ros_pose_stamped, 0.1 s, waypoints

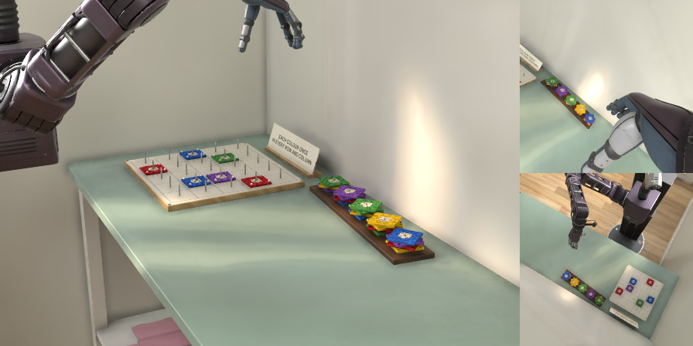R 489 -183 436, 0 0 -100, 100 0 0, 81, tips 13 -10 103, 18 89 104, 3 90 105, -11 90 102, -24 88 86. Base. Camera -101 -1504 717, 37 86 -34, 92 -40 -1
pose: {position: {x: 0.4886, y: -0.1827, z: 0.4364}, orientation: {x: -0.707, y: -0.707, z: 0.001, w: 0.001}}
gripper: {position: 0.0806}
thumb: {thumb_x: 0.0125, thumb_y: -0.0104, thumb_z: 0.1033}
index: {index_x: 0.0177, index_y: 0.0890, index_z: 0.1043}
middle: {middle_x: 0.0033, middle_y: 0.0896, middle_z: 0.1053}
ring: {ring_x: -0.0105, ring_y: 0.0899, ring_z: 0.1022}
little: {little_x: -0.0237, little_y: 0.0878, little_z: 0.0858}
base: {forward: 0.0000, left: 0.0000, turn_left: 0.000}

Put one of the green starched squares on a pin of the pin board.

pose: {position: {x: 0.4822, y: -0.1854, z: 0.4379}, orientation: {x: -0.707, y: -0.707, z: 0.000, w: 0.001}}
base: {forward: 0.0152, left: 0.0049, turn_left: 0.044}
